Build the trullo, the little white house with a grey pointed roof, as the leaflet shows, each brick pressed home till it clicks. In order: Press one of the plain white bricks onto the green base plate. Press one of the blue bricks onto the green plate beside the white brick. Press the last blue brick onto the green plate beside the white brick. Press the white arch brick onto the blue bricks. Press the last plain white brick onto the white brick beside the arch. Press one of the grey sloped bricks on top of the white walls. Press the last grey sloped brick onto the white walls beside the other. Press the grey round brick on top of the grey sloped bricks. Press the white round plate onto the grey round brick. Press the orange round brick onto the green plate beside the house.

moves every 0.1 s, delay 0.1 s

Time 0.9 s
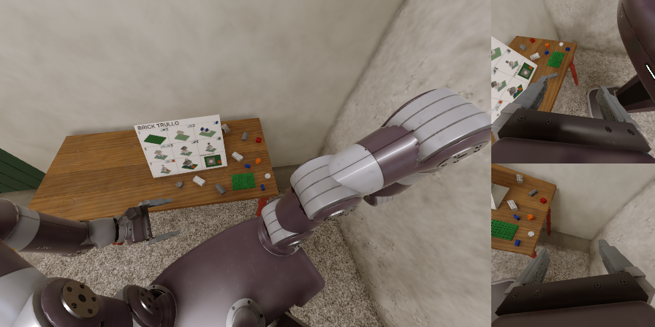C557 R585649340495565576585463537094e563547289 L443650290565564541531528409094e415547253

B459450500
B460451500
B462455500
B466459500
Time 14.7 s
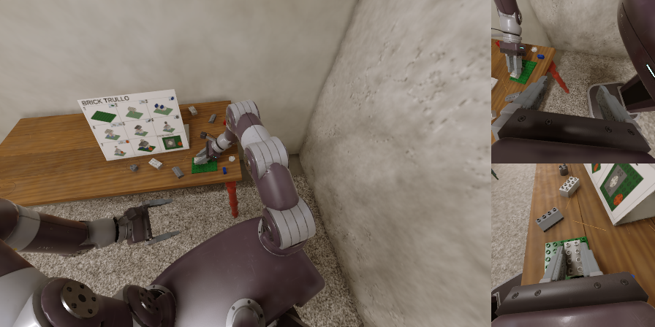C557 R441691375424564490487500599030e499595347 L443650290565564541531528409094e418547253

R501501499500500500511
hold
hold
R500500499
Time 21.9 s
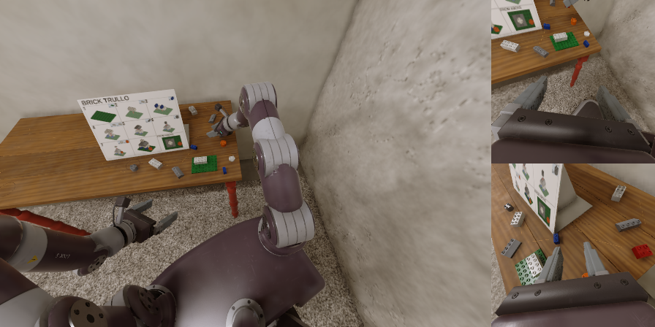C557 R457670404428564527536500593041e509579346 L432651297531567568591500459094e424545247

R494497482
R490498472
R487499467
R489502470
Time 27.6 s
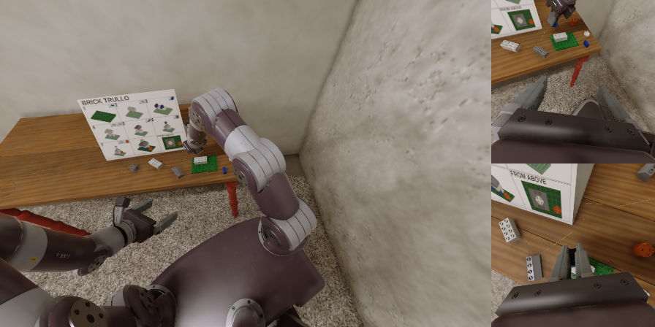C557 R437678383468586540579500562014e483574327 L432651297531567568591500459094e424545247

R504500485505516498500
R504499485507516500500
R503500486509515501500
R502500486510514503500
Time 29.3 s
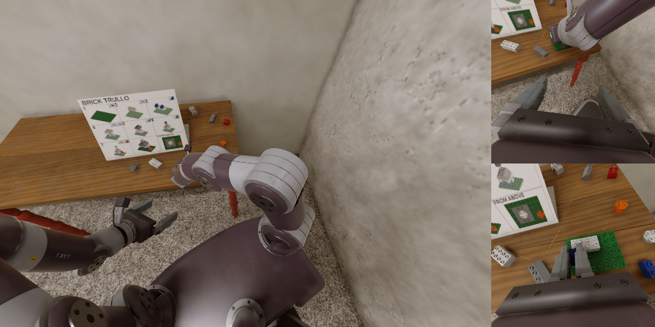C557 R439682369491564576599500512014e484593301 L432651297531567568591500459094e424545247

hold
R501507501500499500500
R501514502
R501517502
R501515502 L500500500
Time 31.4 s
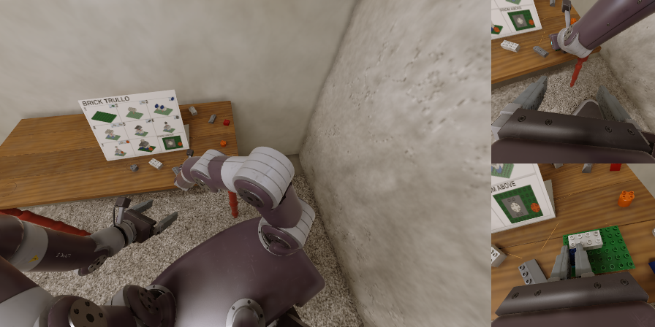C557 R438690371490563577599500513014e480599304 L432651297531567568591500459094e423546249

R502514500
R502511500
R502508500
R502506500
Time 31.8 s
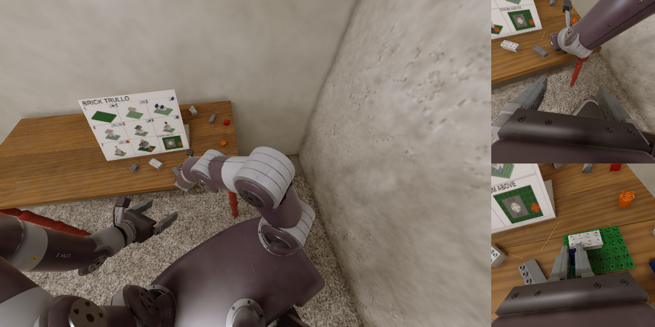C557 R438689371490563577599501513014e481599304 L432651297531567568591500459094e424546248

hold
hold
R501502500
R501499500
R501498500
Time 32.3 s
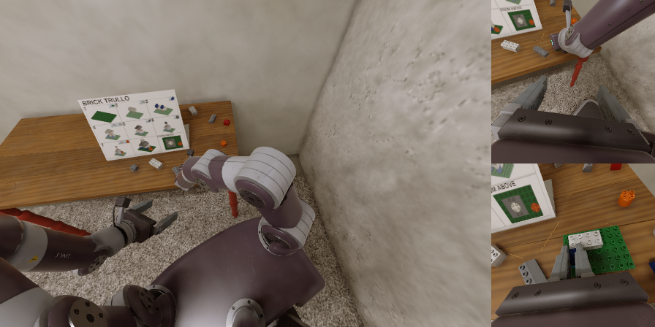C557 R439689370490564576599501513014e481599304 L432651297531567568591500459094e424546248

R501498499
R501500499
R500502500
R501503500499500503500
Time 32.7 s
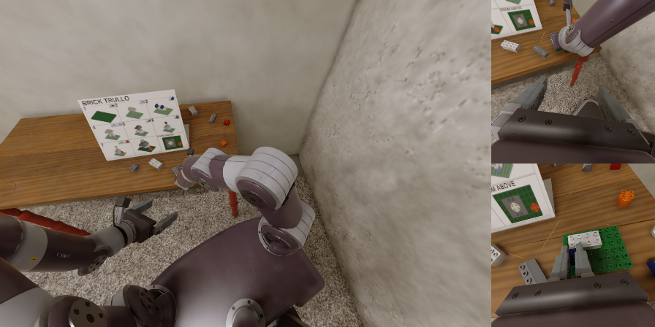C557 R439689370490564576599501513014e482598303 L432651297531567568591500459094e424545248

R501502499499500505500
R501501499503500501500
R500501499505500496500
R499502499502500494500
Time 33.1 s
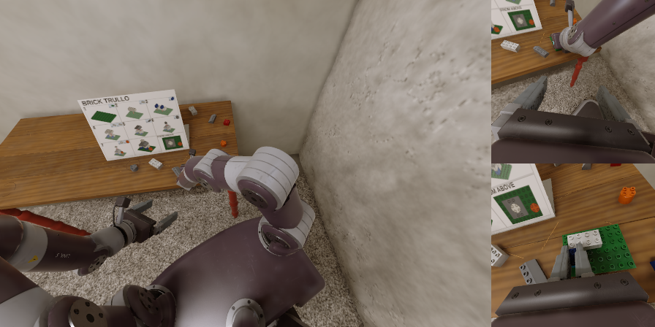C557 R439690370488563576599504513014e482599303 L432651297531567568591500459094e424546248

R499502500497500494500
R500503501493500498500
R501505501493500503500
R501506500498500503500
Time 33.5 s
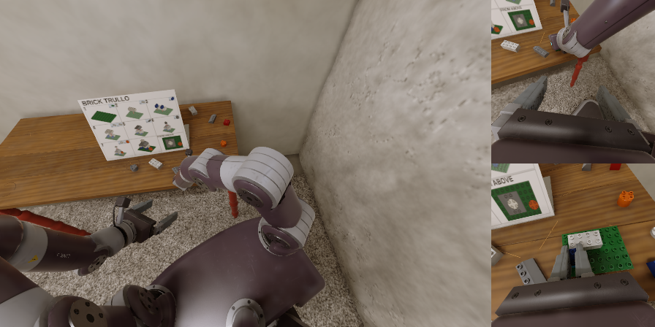C557 R439690370492566575599497513014e480598304 L432651297531567568591500459094e424546248

R501508499502500502500
R501509499
R501510499
R501511499
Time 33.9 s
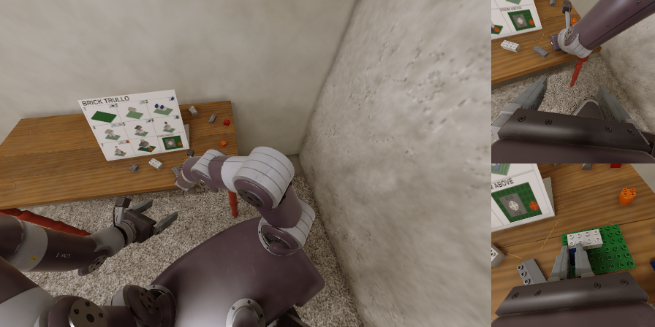C557 R438691371490564576599501513014e481600304 L432651297531567568591500459094e424546248

hold
R502509499
R502506499
R502503499498499500500
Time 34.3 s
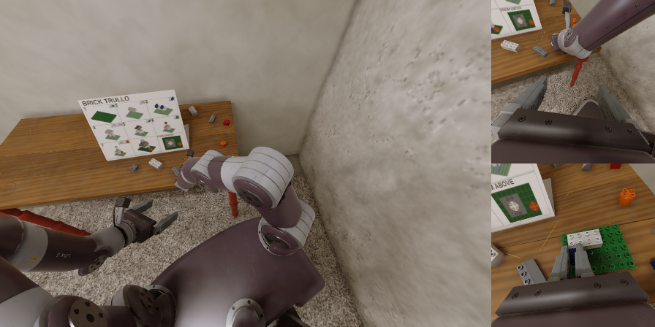C557 R438691370490563577599501512014e481600304 L432651297531567568591500459094e424546248

R501501499
hold
R501501500
hold
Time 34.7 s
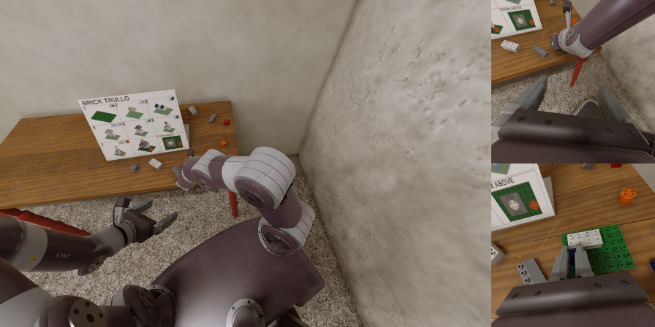C557 R439690370489564576599501513014e481599303 L432651297531567568591500459094e424546248

hold
R501501500499500500511
hold
hold
hold
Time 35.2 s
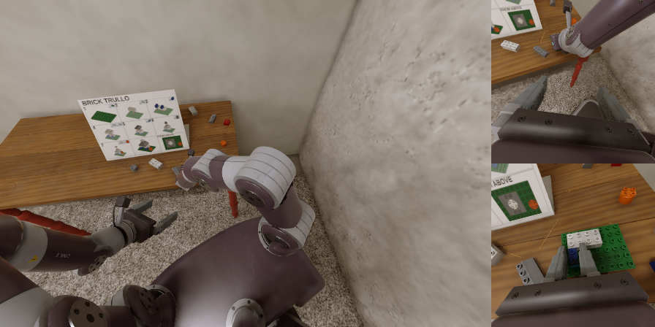C557 R439691370489565575599501513025e481599304 L432651297531567568591500459094e424546248

R500495498
R501488496
R507480493499500500500
R517474489497499499500
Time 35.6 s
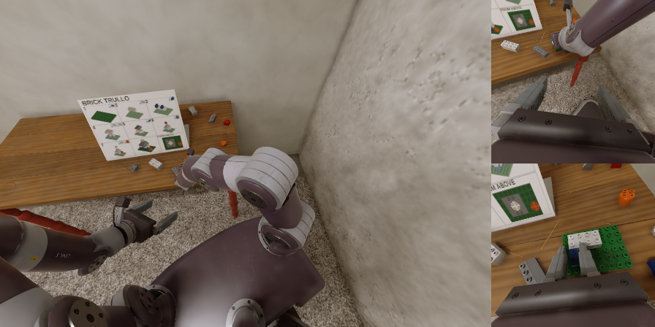C557 R439688369489565575599501513025e482597303 L432651297531567568591500459094e424546248

R528475487494498498500
R539483487491497498500
R547492488489496498500
R550499487488496497500
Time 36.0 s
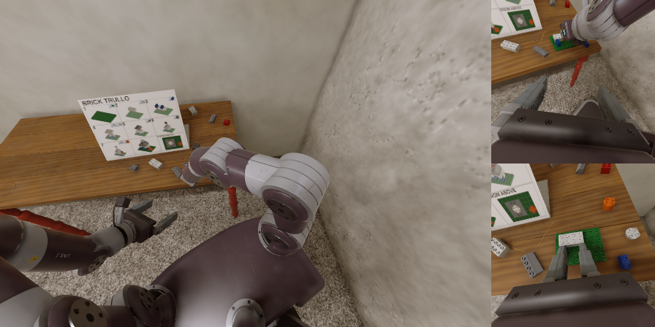C557 R450678364488571569599501517025e492583300 L432651297531567568591500459094e424546248

R549505488488496497500
R546511491489497497500
R536514496492498497500
R520515503495499498500
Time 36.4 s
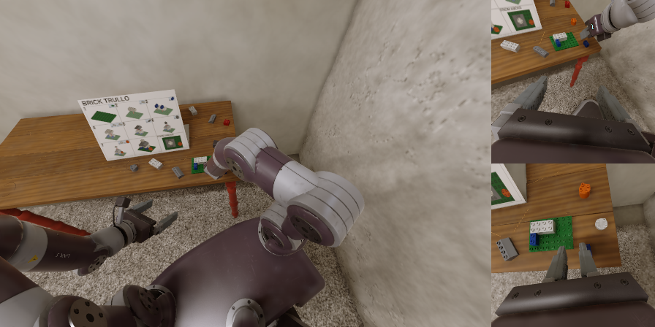C557 R470680360486582556597501523025e505575299 L432651297531567568591500459094e424546248

R508512506497499499500
hold
hold
hold
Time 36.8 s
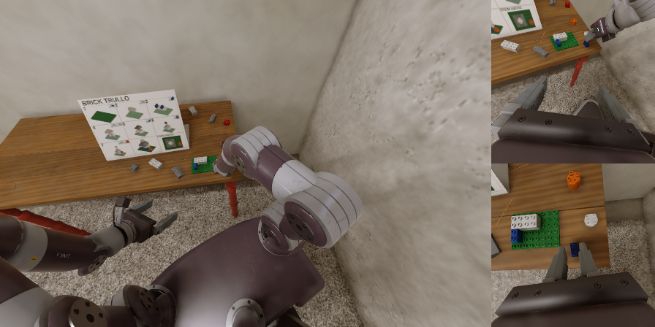C557 R475684361487585551597500524025e507577301 L432651297531567568591500459094e424546248

hold
hold
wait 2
R499503502500501500511
R499507504e495504507
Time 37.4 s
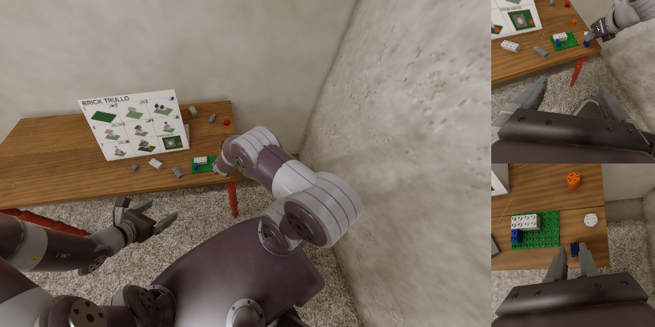C557 R475684361487585551597500524025e506577301 L432651297531567568591500459094e424546248

R499511505500501500500e494506509
R499512504500501500500e494508510
R499513502
R500512501
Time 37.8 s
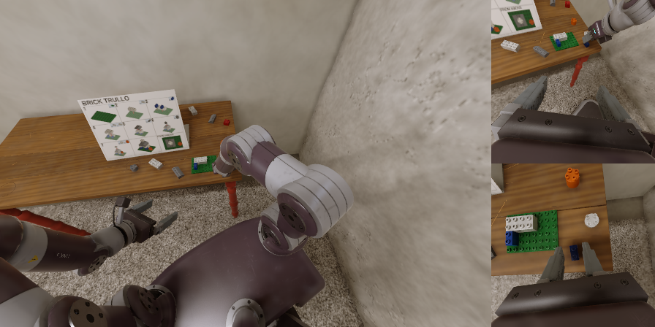C557 R475688363488585551597500523036e504579305 L432651297531567568591500459094e424545248

R500510500
R500507500
R500504500
hold
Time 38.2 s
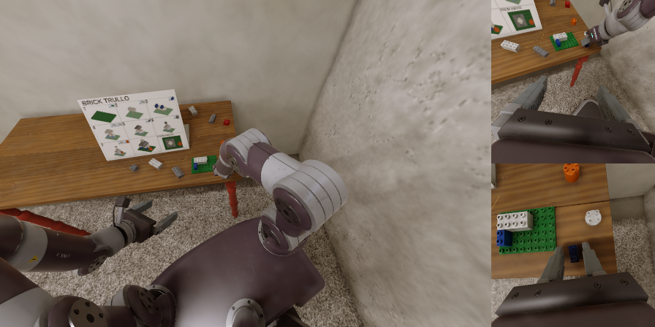C557 R475692363488585551597500523036e503583306 L432651297531567568591500459094e424545248

hold
hold
R500500499500500500464
hold
hold
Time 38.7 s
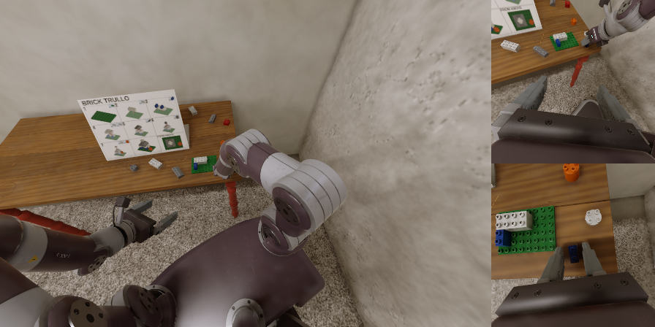C557 R475693363488585551597500522024e503584306 L432651297531567568591500459094e424545248

hold
R500496500e498495501
R500488500
R496479501500501500500
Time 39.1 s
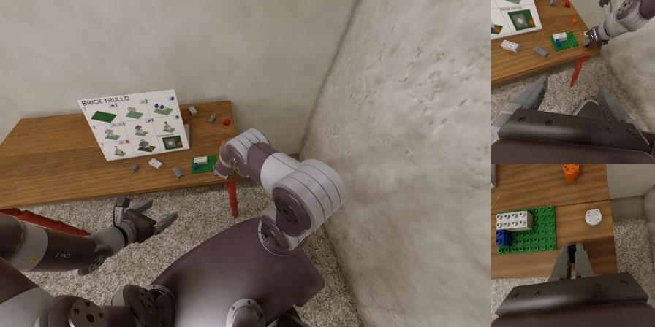C557 R475692363488585551597500523014e503583306 L432652297531567568591500459094e424546248

R489472503500502500500
R477471506500503500500
R465478509500504500500
R458487511500505500500
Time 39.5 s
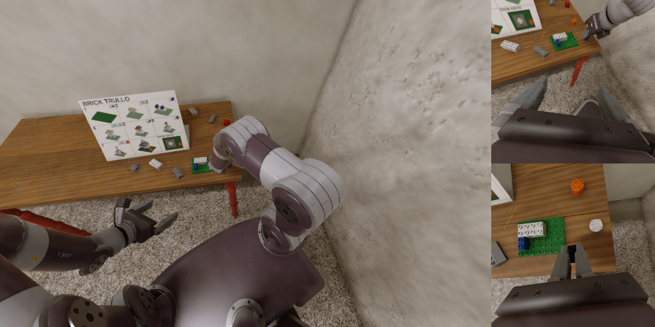C557 R469682365489585552598500520014e499574308 L432652297531567568591500459094e423546248

R457496512500504500500
R465504510501503501500
R480512505501502501500
R492511502
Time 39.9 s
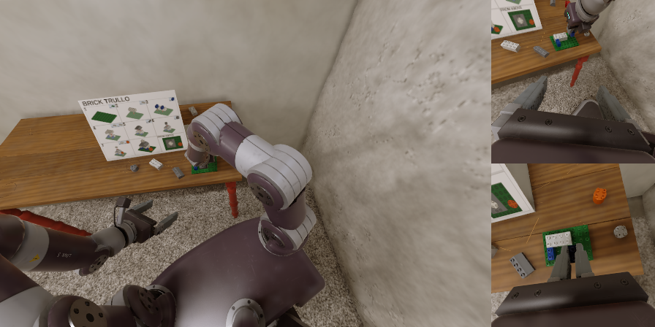C557 R453680369494585552599499514014e485573313 L432652297531567568591500459094e424546248

R498505501
hold
hold
hold
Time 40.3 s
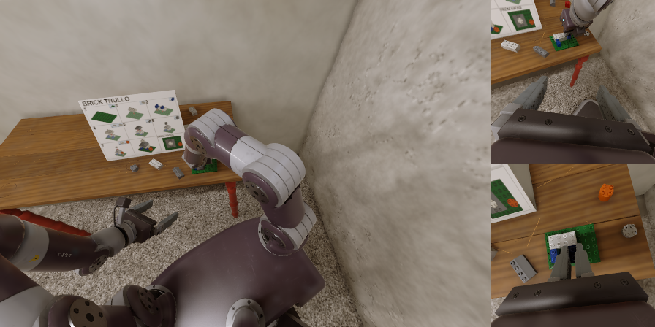C557 R451683369493585553599500513014e483576314 L432652297531567568591500459094e424546248

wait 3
R500508500
R500515501
R500517501
R501515501
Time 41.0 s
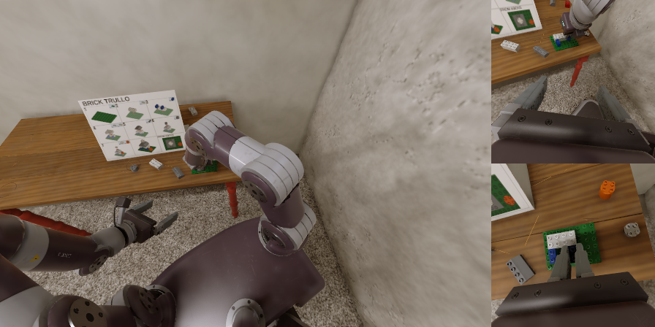C557 R451686370493585553599500513014e483579314 L432652297531567568591500459094e424546248

R500511501
R500506500500500501500
R501503500500500503500e503501501
R501501500500500504500
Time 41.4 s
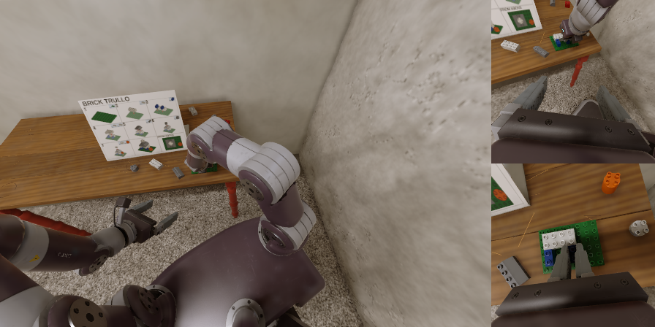C557 R451691370493585553599500513014e482583315 L432652297531567568591500459094e424546248

R501501499502500501500
R500502499504500497500
R500502500501500494500
R500503500497500494500
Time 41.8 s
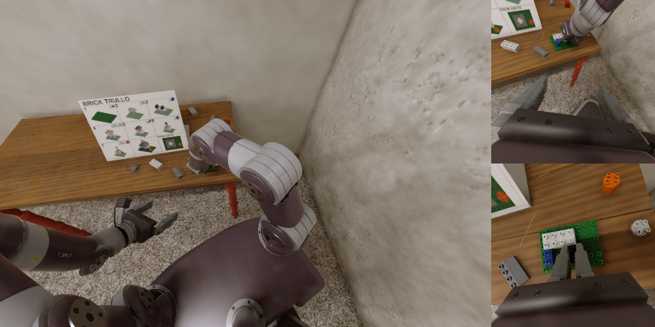C557 R451691370492583555599501513014e483584314 L432652297531567568591500459094e423546248

R500504500494500498500
R501504500494500503500
R501505500498500503500
R501507499502500501500
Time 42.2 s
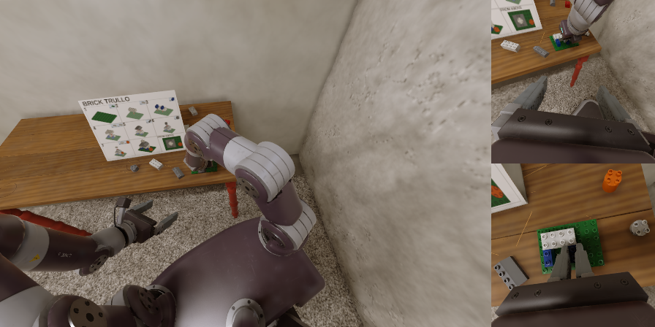C557 R451692370494586550599499513014e481583317 L432652297531567568591500459094e423546248

R501509499
R501511499
hold
hold
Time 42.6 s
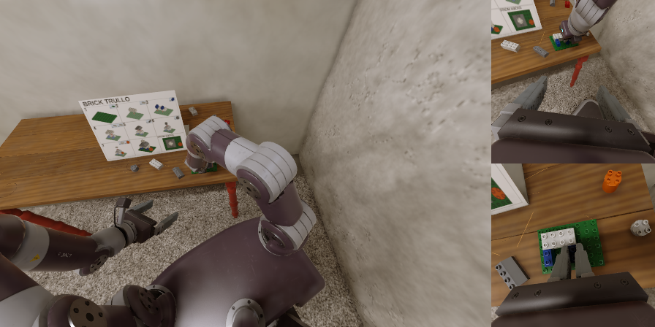C557 R450692371493585552599500513014e481584317 L432652297531567568591500459094e423546249

R501509499
R501506499500500500500
R501504499
R501502499
hold
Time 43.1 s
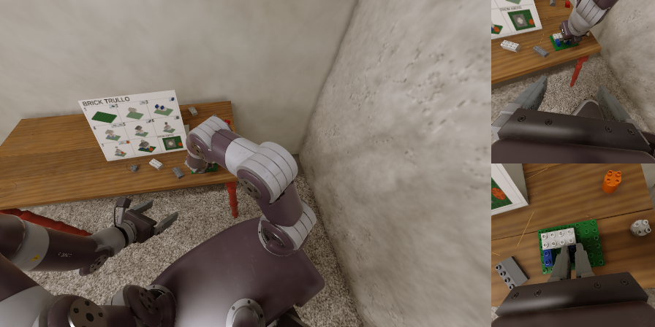C557 R451692370493585553599500513014e481584316 L432652297531567568591500459094e423546248

hold
R501501499500500500511
hold
hold
hold
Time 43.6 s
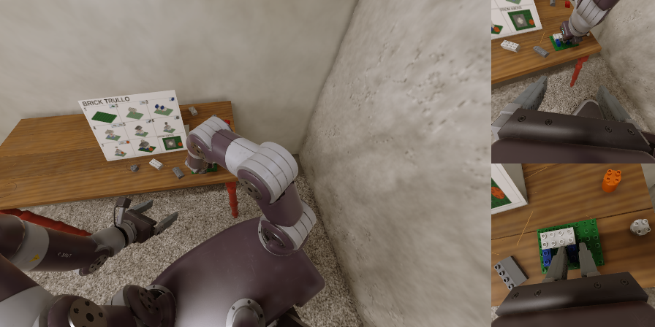C557 R451692370493585553599500513025e481584316 L432652297531567568591500459094e423546248

R500499499
R500493497
R501484495
R504473492
R508466489
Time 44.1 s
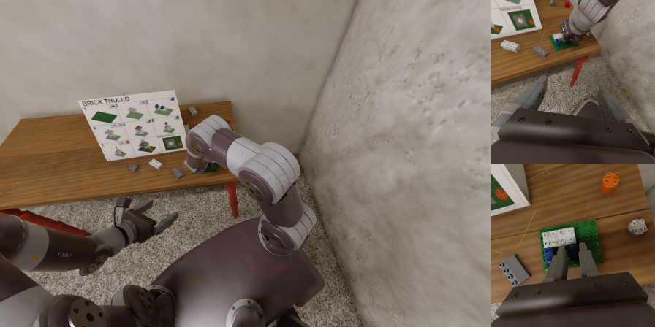C557 R451689369493585553599500513025e482581314 L432652297531567568591500459094e423546248

R515465487
R520467487
R519475489
R515485492
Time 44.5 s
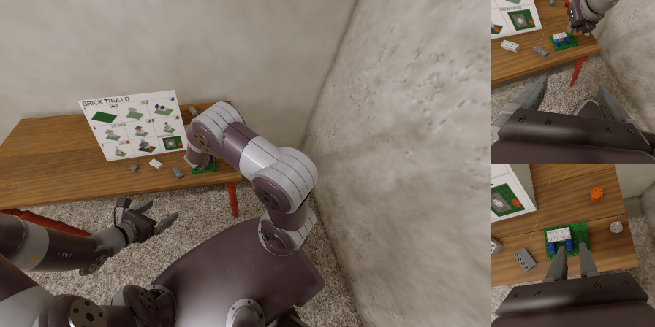C557 R456674364493585553599500513025e489567309 L432652297531567568591500459094e423546248

R509494496
hold
hold
R500500499
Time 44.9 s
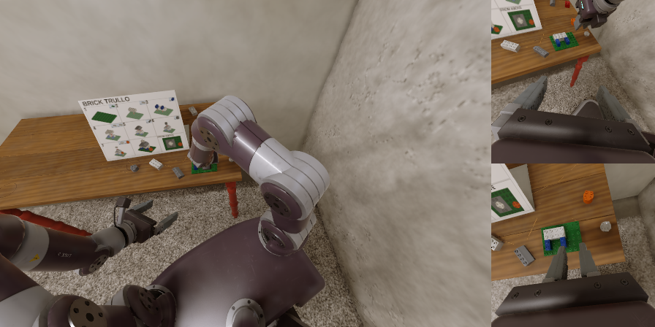C557 R460670362493585553599500513025e492563306 L432652297531567568591500459094e423546248

hold
B508502500
B521506500
B536510500
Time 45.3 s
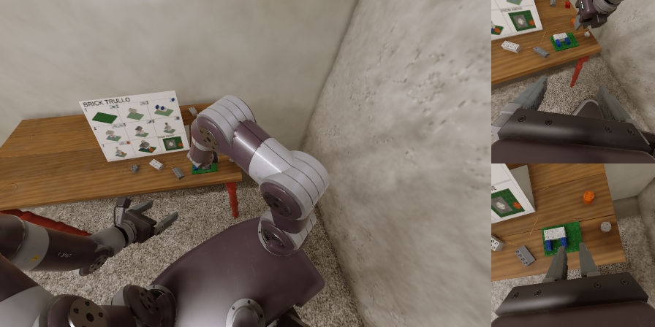C557 R460669362493585553599500513025e492563307 L432652297531567568591500459094e423546249

B547512500
B554514500
B556515501
B554514501
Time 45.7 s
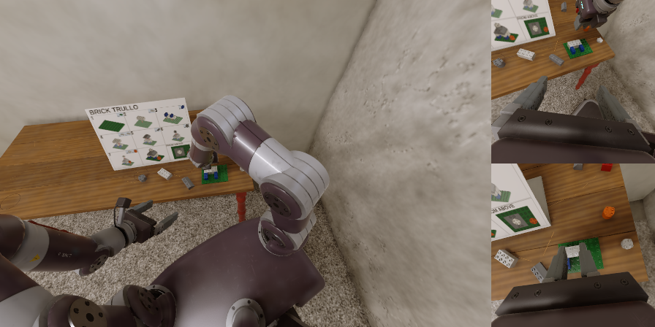C557 R460670362493585553599500513025e494563304 L432652297531567568591500459094e426546246

B547512500
B537510500
B523506500
B509502500
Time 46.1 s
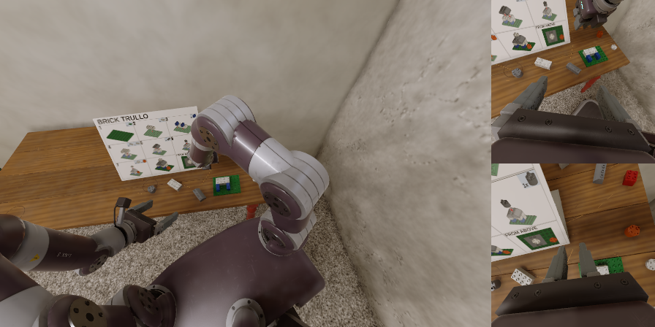C557 R461670361494585552599500513025e494563304 L433652297531567568591500459094e425546246

hold
hold
hold
hold
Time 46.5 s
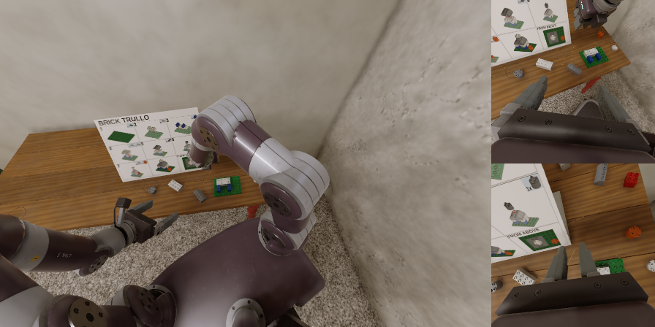C557 R460670362493585553599500513025e492563307 L432652297531567568591500459094e423546249

hold
hold
R506500506501499500527
R513500514502497500500
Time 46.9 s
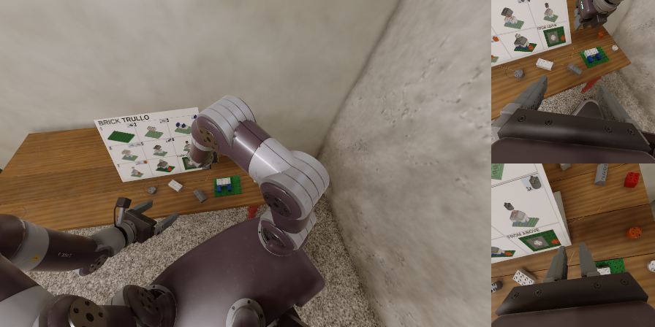C557 R460670362493585553599500513028e492563306 L432652297531567568591500459094e423546248

R521499525503495501500
R527499533504494501500
R528500539504493501500
R525500542505492501500
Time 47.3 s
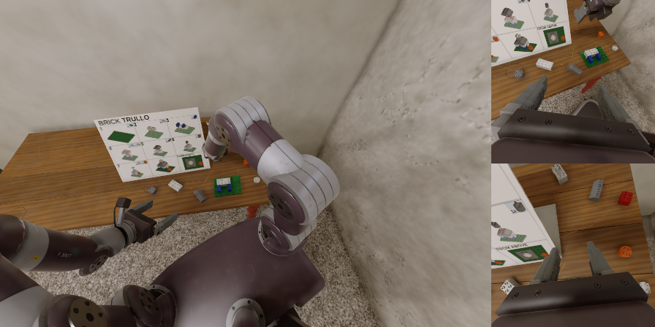C557 R470670374488582556598500521052e499565309 L432652297531567568591500459094e423546248

R520502546505491501500
R514503548505491501500
R505505549505492501500
R495506550506492502500
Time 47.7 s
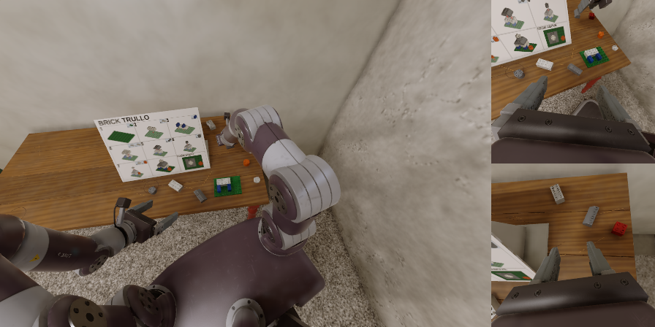C557 R477671394479578558594500533052e508574315 L432652297531567568591500459094e423546248

R485508548505492502500
R478509545505493502500
R472510542504494502500
R468510540504494502500
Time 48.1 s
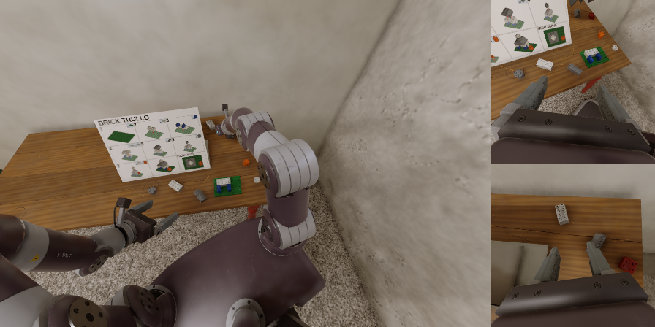C557 R470675414471574560590500544052e507587327 L432652297531567568591500459094e423546248

R468510539504494502500
R468510539504495502500
R471510536503496502500
R475511532503497502500
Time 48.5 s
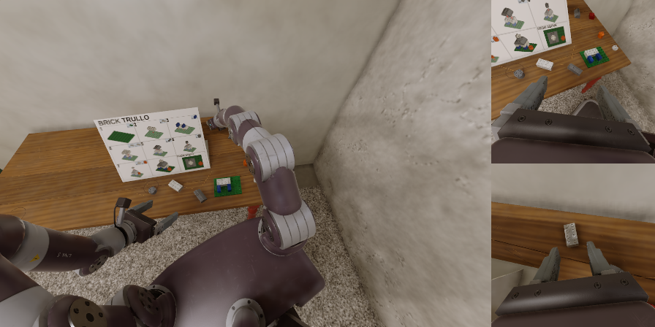C557 R457680431465571561586500551052e500599340 L432652297531567568591500459094e423546248

R481510525502498501500
R487509517
R492505509
hold
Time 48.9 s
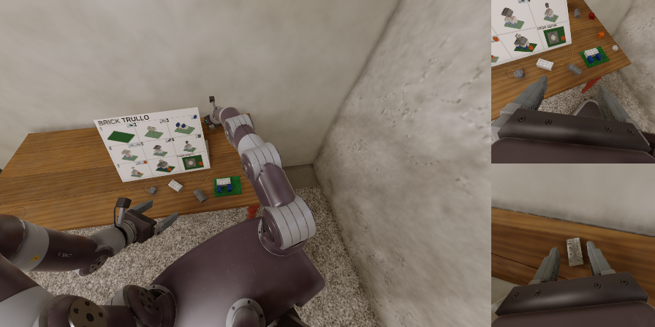C557 R450684440463570561585500553052e496609348 L432652297531567568591500459094e423546248

hold
hold
hold
hold
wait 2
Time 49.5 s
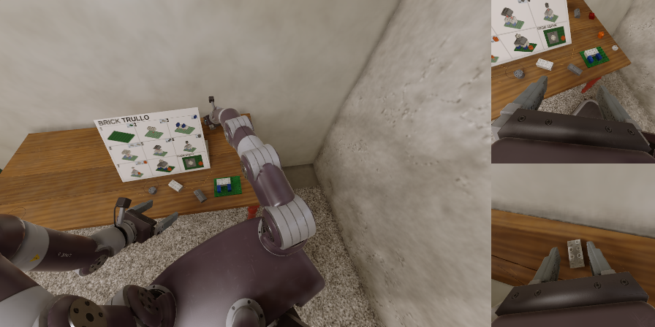C557 R450684441462570561585500553052e496611349 L432652297531567568591500459094e423546248

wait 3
R498504503
R496509507
R496514507500500501500
R497517506
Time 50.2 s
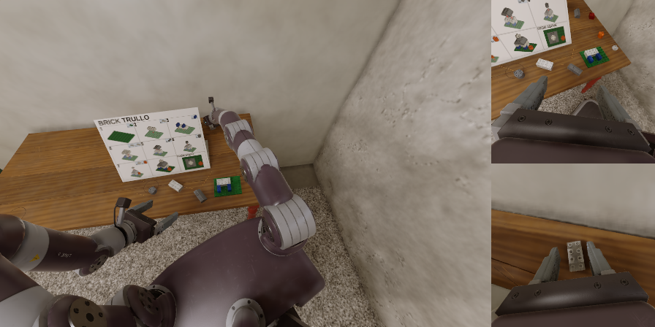C557 R448687442462570561585500553052e495616349 L432652297531567568591500459094e423546248

R499516503
R501512500500501500500
R501505499
R500502499
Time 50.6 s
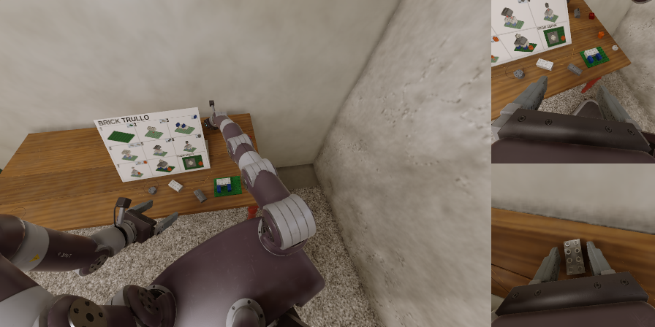C557 R448693443462570561585501552052e496631347 L432652297531567568591500459094e423546248

hold
hold
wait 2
R500500499500500500460
R501500500500500500460
